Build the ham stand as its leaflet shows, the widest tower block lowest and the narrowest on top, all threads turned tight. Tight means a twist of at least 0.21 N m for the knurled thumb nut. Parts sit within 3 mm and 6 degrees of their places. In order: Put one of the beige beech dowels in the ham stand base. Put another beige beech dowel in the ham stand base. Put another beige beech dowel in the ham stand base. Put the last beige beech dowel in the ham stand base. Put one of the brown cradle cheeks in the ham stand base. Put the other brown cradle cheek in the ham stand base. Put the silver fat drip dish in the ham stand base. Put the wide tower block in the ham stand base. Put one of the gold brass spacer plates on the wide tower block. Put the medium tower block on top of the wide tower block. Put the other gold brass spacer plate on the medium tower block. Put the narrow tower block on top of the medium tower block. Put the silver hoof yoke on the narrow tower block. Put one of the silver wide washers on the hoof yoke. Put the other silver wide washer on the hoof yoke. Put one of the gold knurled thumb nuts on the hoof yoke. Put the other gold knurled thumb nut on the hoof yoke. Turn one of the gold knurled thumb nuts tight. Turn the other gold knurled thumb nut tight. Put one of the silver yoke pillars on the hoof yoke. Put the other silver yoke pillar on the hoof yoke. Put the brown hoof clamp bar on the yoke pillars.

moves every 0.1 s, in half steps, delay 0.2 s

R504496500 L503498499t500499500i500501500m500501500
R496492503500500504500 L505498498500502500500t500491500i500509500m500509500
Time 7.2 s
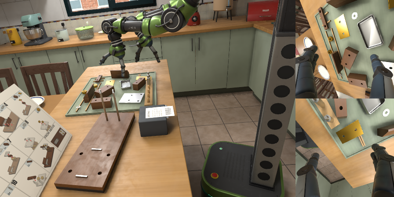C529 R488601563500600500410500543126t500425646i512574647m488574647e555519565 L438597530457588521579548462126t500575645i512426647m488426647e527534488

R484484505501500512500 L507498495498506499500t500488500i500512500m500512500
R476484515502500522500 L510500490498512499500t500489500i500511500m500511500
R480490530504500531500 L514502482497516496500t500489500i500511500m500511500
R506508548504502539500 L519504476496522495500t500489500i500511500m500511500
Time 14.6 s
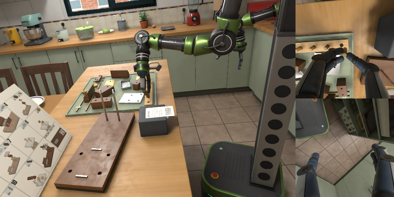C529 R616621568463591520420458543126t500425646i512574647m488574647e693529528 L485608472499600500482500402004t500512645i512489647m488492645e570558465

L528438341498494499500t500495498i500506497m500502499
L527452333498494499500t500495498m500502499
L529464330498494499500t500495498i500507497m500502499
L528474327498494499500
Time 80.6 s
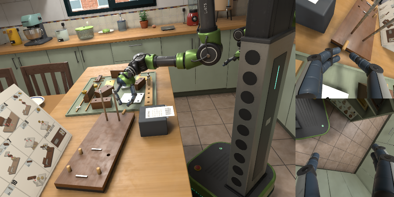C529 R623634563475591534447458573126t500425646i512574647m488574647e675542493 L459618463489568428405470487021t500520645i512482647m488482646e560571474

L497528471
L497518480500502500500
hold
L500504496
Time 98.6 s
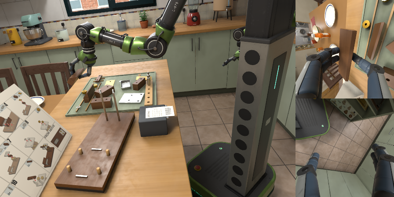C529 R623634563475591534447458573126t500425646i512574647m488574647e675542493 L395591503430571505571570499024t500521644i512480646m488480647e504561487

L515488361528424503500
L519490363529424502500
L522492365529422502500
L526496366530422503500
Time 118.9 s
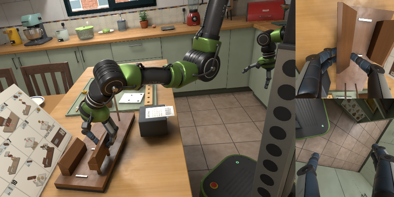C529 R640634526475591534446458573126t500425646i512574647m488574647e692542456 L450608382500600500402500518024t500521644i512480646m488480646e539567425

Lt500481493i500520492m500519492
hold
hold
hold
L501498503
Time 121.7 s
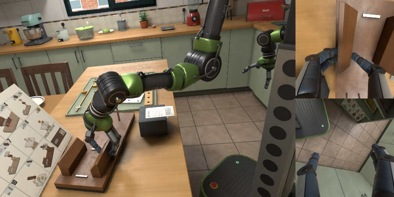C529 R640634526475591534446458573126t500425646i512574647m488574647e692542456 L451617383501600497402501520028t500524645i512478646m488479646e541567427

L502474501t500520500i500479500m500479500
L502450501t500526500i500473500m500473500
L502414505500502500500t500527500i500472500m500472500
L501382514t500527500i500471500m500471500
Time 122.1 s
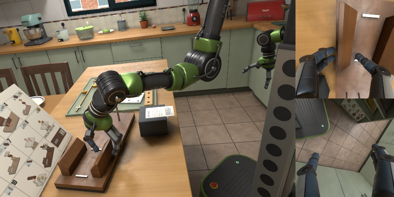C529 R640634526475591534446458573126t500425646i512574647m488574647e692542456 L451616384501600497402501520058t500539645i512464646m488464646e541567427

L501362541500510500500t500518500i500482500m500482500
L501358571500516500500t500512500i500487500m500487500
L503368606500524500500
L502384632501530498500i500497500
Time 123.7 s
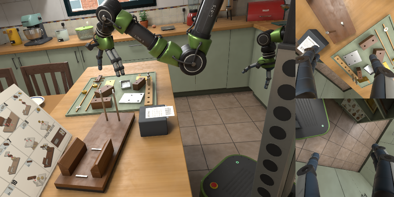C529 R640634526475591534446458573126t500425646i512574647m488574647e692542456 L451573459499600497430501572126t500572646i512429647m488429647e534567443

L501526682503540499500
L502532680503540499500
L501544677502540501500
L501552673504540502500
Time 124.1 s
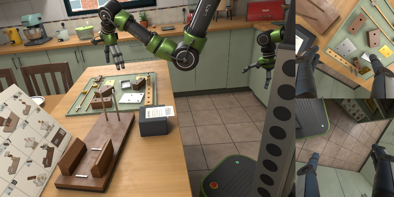C529 R640634526475591534446458573126t500425646i512574647m488574647e692542456 L451575483500600498445502584126t500572646i512429647m488429647e531565451

L501566668504538502500
L501578664503536499500
L501596652503534499500
L501610639503532499500
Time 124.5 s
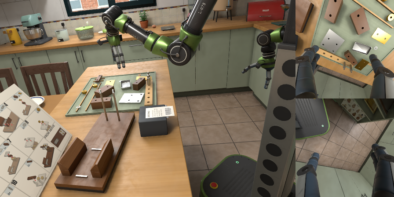C529 R640634526475591534446458573126t500425646i512574647m488574647e692542456 L451582510499600498464501593126t500572646i512429647m488429647e528562460

L502624612502526501500
L501630584502520501500
L501616553
L501594528504506502500
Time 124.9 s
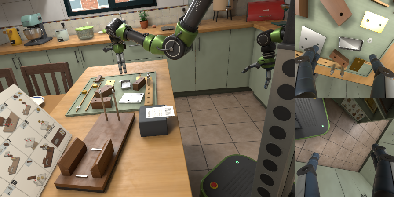C529 R640634526475591534446458573126t500425646i512574647m488574647e692542456 L451600534500600498482502598126t500572646i512429647m488429647e525559469

L502558510
L502532501
L503512499
hold
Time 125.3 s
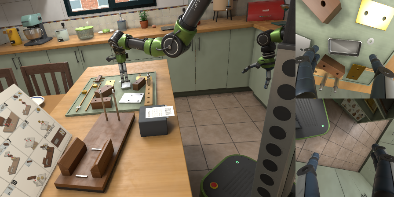C529 R640634526475591534446458573126t500425646i512574647m488574647e692542456 L451614539500600499485501599126t500572646i512429647m488429647e524557471

hold
hold
hold
hold
L502498496
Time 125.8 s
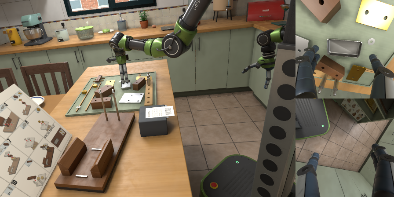C529 R640634526475591534446458573126t500425646i512574647m488574647e692542456 L451615539500600500485500599126t500572646i512429647m488429647e524557471

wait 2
L502510496
L503522495
L504538493498502499500
L504546493
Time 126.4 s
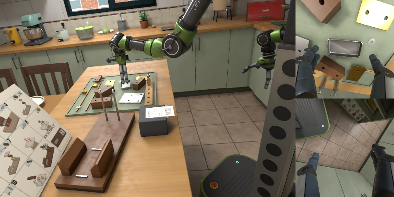C529 R640634526475591534446458573126t500425646i512574647m488574647e692542456 L451615538500600500485500599126t500572646i512429647m488429647e525558471

L503546495
L504540497500500500500
L503526499
L503514499
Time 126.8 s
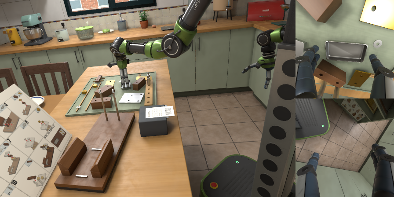C529 R640634526475591534446458573126t500425646i512574647m488574647e692542456 L452622538500600499486501599126t500572646i512429647m488429647e524557471

hold
hold
hold
Lt500496500i500503500m500503500
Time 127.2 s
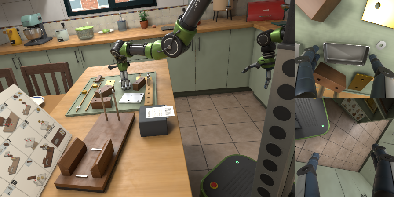C529 R640634526475591534446458573126t500425646i512574647m488574647e692542456 L452625538500600499486501599126t500572646i512429647m488429647e524557471

Lt500495500i500504500m500504500
Li500504500m500504500
Lt500496500i500504500m500504500
Lt500496500i500504500m500504500
Lt500496500
Lt500496500i500503500m500503500
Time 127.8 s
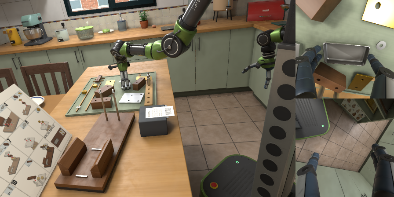C529 R640634526475591534446458573126t500425646i512574647m488574647e692542456 L452625538500600499486501599114t500566646i512435647m488435647e524557471

Lt500496499i500503499m500503499
Lt500501500i500503500m500503500
Lt500498500i500501500m500501500
Lt500492502i500504501m500504501
Lt500485502i500508502m500508502
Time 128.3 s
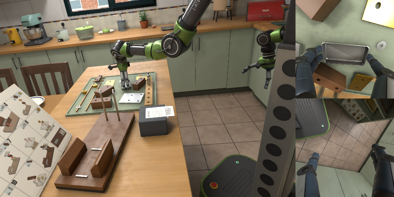C529 R640634526475591534446458573126t500425646i512574647m488574647e692542456 L452625538500600499486501599108t500563645i512438647m488438647e524557471

Lt500485502i500510502m500510502
Lt500485502i500512502m500512502
Lt500486501
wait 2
L503482499
L503464499
L503440499
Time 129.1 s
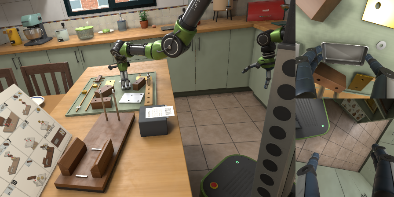C529 R640634526475591534446458573126t500425646i512574647m488574647e692542456 L452625538500600499486501599105t500560646i512438647m488438647e524557471

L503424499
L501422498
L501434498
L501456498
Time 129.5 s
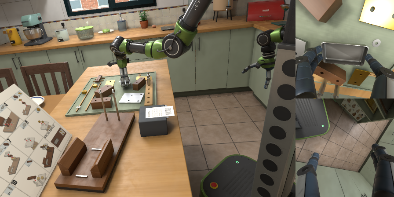C529 R640634526475591534446458573126t500425646i512574647m488574647e692542456 L452618538500600499486501599105t500560646i512438647m488438647e525558471

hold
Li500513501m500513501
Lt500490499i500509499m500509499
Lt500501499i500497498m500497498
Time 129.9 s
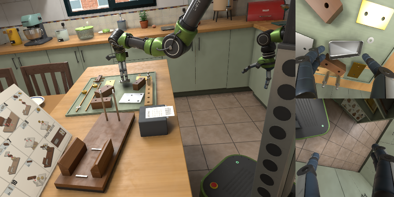C529 R640634526475591534446458573126t500425646i512574647m488574647e692542456 L452610538500600499486501599087t500550647i512446648m488446648e525558471

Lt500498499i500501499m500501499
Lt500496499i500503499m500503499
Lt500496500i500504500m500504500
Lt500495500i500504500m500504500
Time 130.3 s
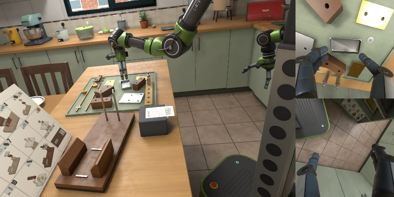C529 R640634526475591534446458573126t500425646i512574647m488574647e692542456 L452610538500600499486501599077t500545646i512451647m488451647e525558471

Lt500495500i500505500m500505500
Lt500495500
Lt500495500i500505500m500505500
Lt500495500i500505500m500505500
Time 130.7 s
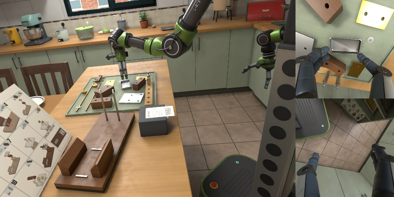C529 R640634526475591534446458573126t500425646i512574647m488574647e692542456 L452610538500600499486501599069t500540646i512454647m488454647e525558471

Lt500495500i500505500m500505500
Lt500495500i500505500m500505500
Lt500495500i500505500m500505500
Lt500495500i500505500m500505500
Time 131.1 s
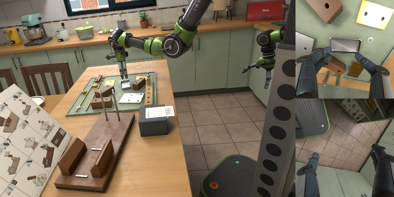C529 R640634526475591534446458573126t500425646i512574647m488574647e692542456 L452610538500600499486501599055t500534646i512461647m488461647e525558471

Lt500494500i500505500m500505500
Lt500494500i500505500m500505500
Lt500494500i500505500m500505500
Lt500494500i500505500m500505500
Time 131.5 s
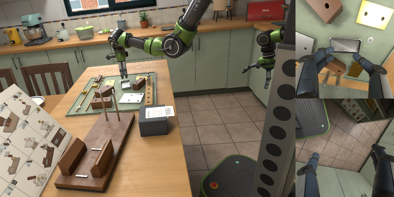C529 R640634526475591534446458573126t500425646i512574647m488574647e692542456 L452610538500600499486501599044t500528646i512466647m488466647e525558471

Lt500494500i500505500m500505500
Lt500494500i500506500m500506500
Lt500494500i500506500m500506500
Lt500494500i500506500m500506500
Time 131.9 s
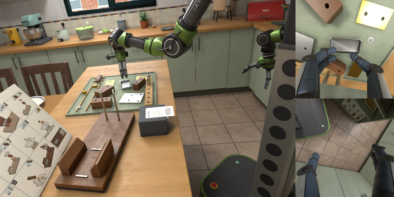C529 R640634526475591534446458573126t500425646i512574647m488574647e692542456 L452610538500600499486501599033t500521646i512471647m488471647e525558471

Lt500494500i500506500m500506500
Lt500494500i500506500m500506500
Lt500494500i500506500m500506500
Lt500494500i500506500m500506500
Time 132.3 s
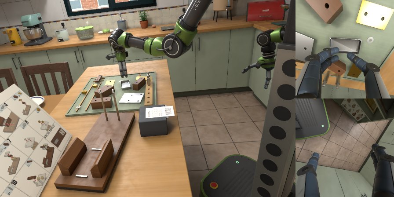C529 R640634526475591534446458573126t500425646i512574647m488574647e692542456 L452610538500600499486501599017t500513646i512479647m488479647e525558471

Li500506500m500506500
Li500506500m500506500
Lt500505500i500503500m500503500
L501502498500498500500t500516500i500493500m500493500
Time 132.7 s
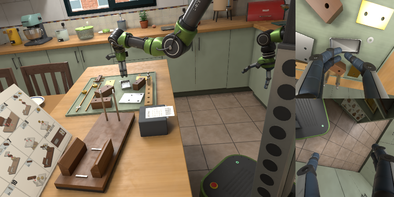C529 R640634526475591534446458573126t500425646i512574647m488574647e692542456 L452610538500600499486501599004t500506646i512485647m488485647e525558471

L500506500502496501500t500523500i500483500m500483500
L500514500502494501500t500525500i500478500m500478500
L500520500t500528499i500475500m500475500
L500522500500496500500t500528499i500471499m500471499
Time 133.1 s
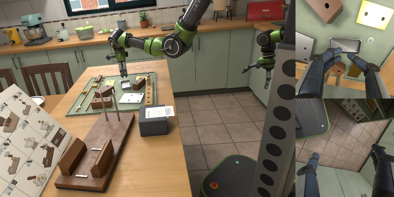C529 R640634526475591534446458573126t500425646i512574647m488574647e692542456 L452610538500600499485501599020t500519646i512482647m488482647e525558471

L501520498t500529499i500470499m500470499
L501514498t500527500i500472500m500472500
Lt500517500i500483500m500483500
Lt500511499i500488499m500488499
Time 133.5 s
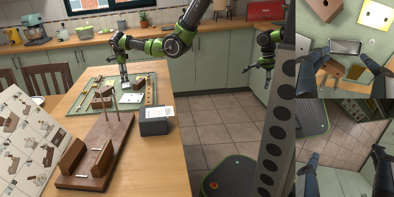C529 R640634526475591534446458573126t500425646i512574647m488574647e692542456 L451613538500600500483500599076t500548646i512455647m488455647e525558471

L503500499
Lt500503500
hold
hold
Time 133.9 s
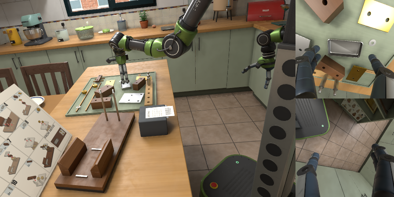C529 R640634526475591534446458573126t500425646i512574647m488574647e692542456 L451615538500600500483500598122t500570645i512431647m488431647e525558471

L503508499
L504520497
L504534497503500499500
L504544497
L504546497
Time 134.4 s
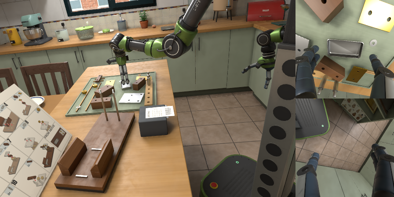C529 R640634526475591534446458573126t500425646i512574647m488574647e692542456 L451617538500600500483500598126t500573645i512429646m488429646e525558471

L503542499
L503528499
L503516499
hold
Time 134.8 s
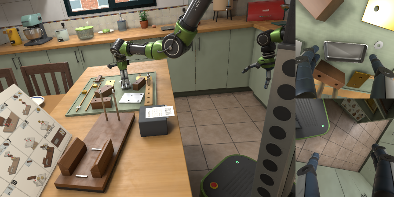C529 R640634526475591534446458573126t500425646i512574647m488574647e692542456 L452624538501600501483500598126t500573646i512429646m488429646e525558471

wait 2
L501498498
Lt500498500i500503500m500503500
Lt500495500i500506500m500506500
hold
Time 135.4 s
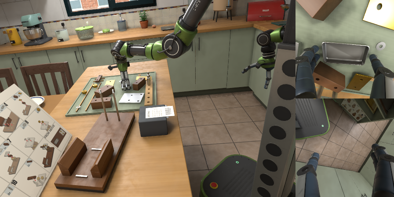C529 R640634526475591534446458573126t500425646i512574647m488574647e692542456 L452625538500600501483499598126t500572646i512429646m488429646e525558471

Lt500495500i500505500m500505500
Lt500495500i500505500m500505500
Lt500495500i500505500m500505500
Lt500496500i500505500m500505500
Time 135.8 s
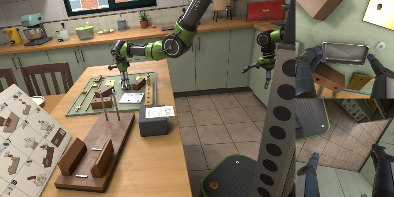C529 R640634526475591534446458573126t500425646i512574647m488574647e692542456 L452625538500600501483499598113t500566646i512436647m488436647e524558471

Lt500501500i500501500m500501500
Lt500495501i500503501m500503501
Lt500489502i500507501m500507501
Lt500484502i500511502m500511502
Lm500511502
Lt500485501i500513501m500513501
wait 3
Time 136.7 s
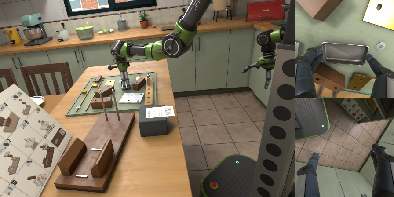C529 R640634526475591534446458573126t500425646i512574647m488574647e692542456 L452625538500600501483499598105t500562645i512440647m488440647e524558471

hold
L502476501
L500452500
L494414499499502502500
L486384492496506503500
L466374471492516507500
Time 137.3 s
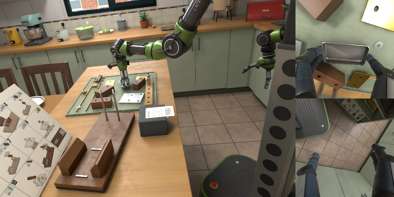C529 R640634526475591534446458573126t500425646i512574647m488574647e692542456 L452623538500600501483499598105t500562645i512440646m488440646e525558471

L443382445484528512500
L419406414477544517500
L403430392472556519500
L392450375469566520500
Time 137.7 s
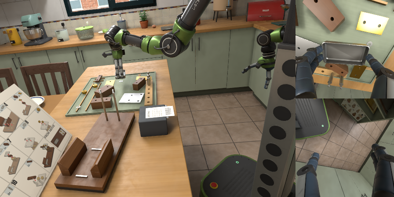C529 R640634526475591534446458573126t500425646i512574647m488574647e692542456 L446604533496600496492503600105t500562645i512440646m488440646e522556471

L390464367467572519500
L390470362469576520500
L393474360470582518500
L398478360472586515500
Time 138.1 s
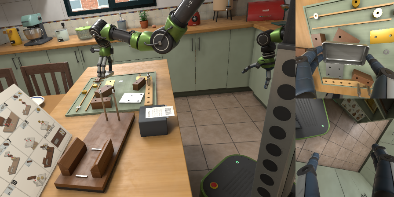C529 R640634526475591534446458573126t500425646i512574647m488574647e692542456 L429597515482597485524519595105t500562645i512440646m488440646e513551469

L405480359473588513500
L415482362475590509500
L426484366477592508500
L438486370478592507500
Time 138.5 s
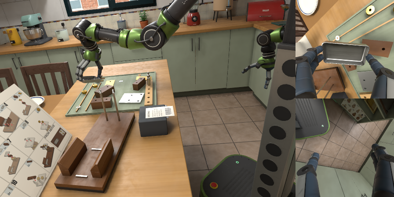C529 R640634526475591534446458573126t500425646i512574647m488574647e692542456 L412594494466592482559535572105t500562645i512440646m488440646e503545464

L449488371481592506500
L462492371482592504500
L470492373483592502500
L483496373483594502500
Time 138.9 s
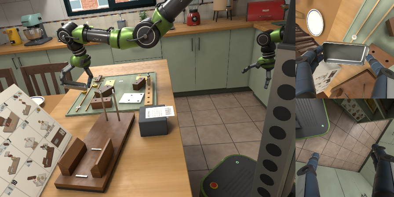C529 R640634526475591534446458573126t500425646i512574647m488574647e692542456 L401592474456589492584544533105t500562645i512440646m488440646e496540457

L492496374484594501500
L507498372482594500500
L517500371480592499500
L529502368480592499500
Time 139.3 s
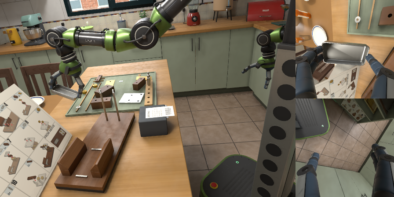C529 R640634526475591534446458573126t500425646i512574647m488574647e692542456 L397592455454589507588546486105t500562645i512440646m488440646e494539448

L540504365479592498500
L552504360476592494500
L563506357474590493500
L574508352472590489500
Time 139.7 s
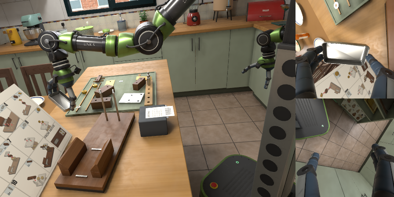C529 R640634526475591534446458573126t500425646i512574647m488574647e692542456 L401592435461590519570542442105t500562645i512440646m488440646e496541440

L584508350470588489500
L592506347467584485500
L600506349466580482500
L604508351466576479500
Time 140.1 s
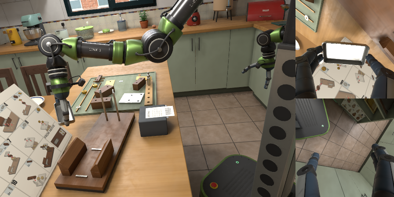C529 R640634526475591534446458573126t500425646i512574647m488574647e692542456 L409594416473594522541532414105t500562645i512440646m488440646e502547432

L607510358465570477500
L599518374467560478500
L588528395472548481500
L563542429481534485500
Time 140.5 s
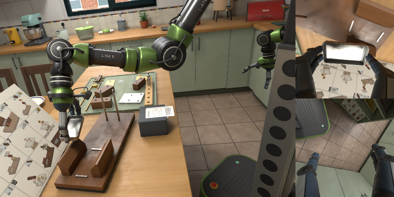C529 R640634526475591534446458573126t500425646i512574647m488574647e692542456 L426595390491599511500511401105t500562645i512440646m488440646e511553426

L539548460487520491500
L520538483
L510522494
hold
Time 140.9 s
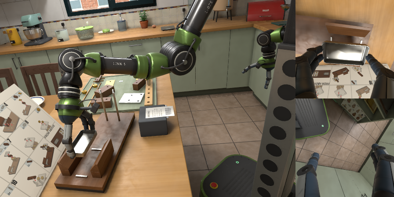C529 R640634526475591534446458573126t500425646i512574647m488574647e692542456 L436602378500600501483501402105t500562645i512440646m488440646e519558425

hold
L502500501
hold
L502500501
L501512503
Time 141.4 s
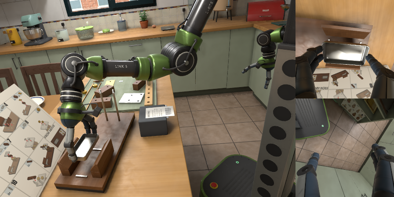C529 R640634526475591534446458573126t500425646i512574647m488574647e692542456 L436604378500600500482500402105t500562645i512440646m488440646e520559425

L501526503
L501540503
L499546502500502500500
L499550502
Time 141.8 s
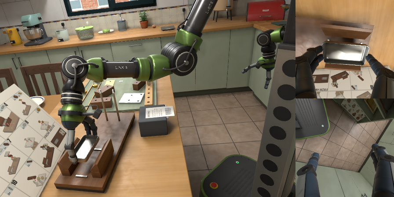C529 R640634526475591534446458573126t500425646i512574647m488574647e692542456 L436606378500600500482500402105t500562645i512440646m488440646e520559425

L500550504
L501544503
L501538503
L502532501t500484502i500511501m500511501
